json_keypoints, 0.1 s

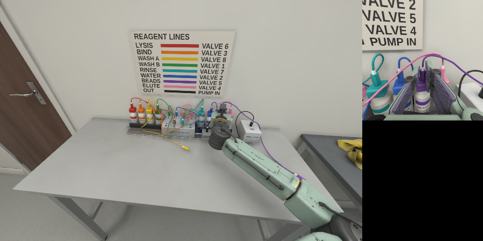R 866 -138 1004, 98 -18 -7, -18 -98 1, 13. Base. Head 6 36. Camera 244 9 1365, 81 8 -58, 10 -100 0
{"arm": {"points": [748.3, -117.2, 1012.8, 869.0, -122.2, 1003.7, 863.2, -154.5, 1004.1]}, "base": [0.0, 0.0, 0.000], "head": [0.100, 0.621]}

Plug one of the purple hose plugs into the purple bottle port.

{"arm": {"points": [748.3, -117.2, 1013.8, 870.3, -114.8, 1004.6, 861.9, -162.0, 1005.2]}, "head": [0.099, 0.623]}
